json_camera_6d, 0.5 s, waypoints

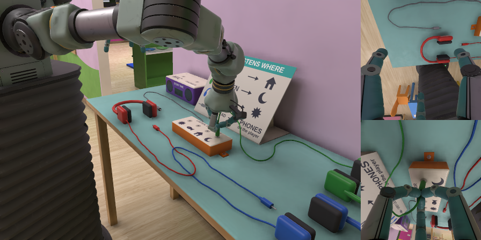R 116 20 898, 0 73 68, -100 1 -1, 4, tips 0 -9 133, 8 5 133, -9 6 133. L -212 -289 1150, 0 92 40, 84 22 -50, 142, tips 0 82 147, 71 -41 147, -71 -41 147. Camera 1196, 0 -92 -40
{"right": {"position": [0.116, 0.020, 0.898], "rotation": [0.013, 0.680, -0.733, -1.000, 0.007, -0.011], "gripper": 0.004, "thumb": [0.000, -0.009, 0.133], "index": [0.008, 0.005, 0.133], "middle": [-0.009, 0.006, 0.133]}, "left": {"position": [-0.212, -0.289, 1.150], "rotation": [0.545, -0.335, 0.769, 0.838, 0.222, -0.498], "gripper": 0.142, "thumb": [0.000, 0.082, 0.147], "index": [0.071, -0.041, 0.147], "middle": [-0.071, -0.041, 0.147]}}

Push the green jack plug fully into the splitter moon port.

{"right": {"position": [0.113, 0.035, 0.903], "rotation": [0.012, 0.679, -0.734, -1.000, 0.005, -0.013], "gripper": 0.001, "thumb": [0.000, -0.003, 0.129], "index": [0.000, 0.000, 0.128], "middle": [-0.001, 0.001, 0.127]}, "left": {"position": [-0.211, -0.289, 1.150], "rotation": [0.546, -0.335, 0.768, 0.838, 0.222, -0.499], "gripper": 0.142, "thumb": [0.000, 0.082, 0.147], "index": [0.071, -0.041, 0.147], "middle": [-0.071, -0.041, 0.147]}}
